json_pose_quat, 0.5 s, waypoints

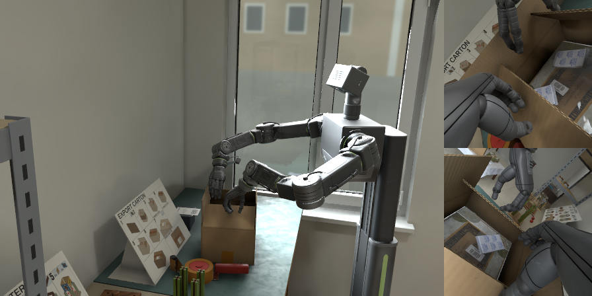R 573 -60 1034, 2 10 -100, 20 97 10, 81, tips 12 -16 101, 18 90 104, 4 90 106, -10 90 102, -23 86 87. L 518 79 1017, -7 3 -100, -92 38 7, 21, tips 13 -22 105, 18 -55 105, 3 -57 105, -10 -57 102, -23 -59 92. Base. Camera 674 1674 1714, -6 -96 -26, -100 6 2
{"right": {"position": [0.573, -0.060, 1.034], "rotation": [0.005, 0.102, 0.994, 0.049], "gripper": 0.081, "thumb": [0.012, -0.016, 0.101], "index": [0.018, 0.090, 0.104], "middle": [0.004, 0.090, 0.106], "ring": [-0.010, 0.090, 0.102], "little": [-0.023, 0.086, 0.087]}, "left": {"position": [0.518, 0.079, 1.017], "rotation": [0.020, 0.558, -0.829, -0.030], "gripper": 0.021, "thumb": [0.013, -0.022, 0.105], "index": [0.018, -0.055, 0.105], "middle": [0.003, -0.057, 0.105], "ring": [-0.010, -0.057, 0.102], "little": [-0.023, -0.059, 0.092]}, "base": [0.000, 0.000, 0.000]}

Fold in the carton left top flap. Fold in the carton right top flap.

{"right": {"position": [0.578, -0.032, 0.981], "rotation": [0.000, 0.102, 0.995, 0.011], "gripper": 0.075, "thumb": [0.013, -0.004, 0.105], "little": [-0.024, 0.088, 0.085]}, "left": {"position": [0.517, 0.070, 0.974], "rotation": [0.040, 0.556, -0.828, -0.064], "gripper": 0.023, "index": [0.017, -0.057, 0.106]}, "base": [-0.001, 0.000, 0.000]}
